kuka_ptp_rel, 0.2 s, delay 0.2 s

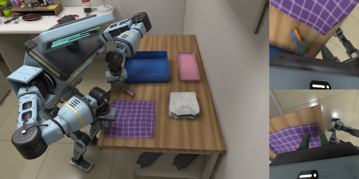R joints 131 51 -92 126 94 -90 -35, 431 -203 41, 1 0 -100, -94 -33 -1, 32. L joints 147 22 -101 126 -75 77 46, 363 49 62, 0 0 -100, -81 -59 0, 48. Torso joints 267. Base. Camera 871 -722 874, -34 66 -67, 91 42 -5

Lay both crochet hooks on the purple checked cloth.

R: PTP_REL {A1 0.43, A2 -0.08, A3 0.45, A4 -0.22, A5 0.67, A6 -0.50, A7 -0.10}
L: PTP_REL {A1 0.72, A2 3.63, A3 -1.08, A4 1.60, A5 -0.19, A6 -0.01, A7 6.12}
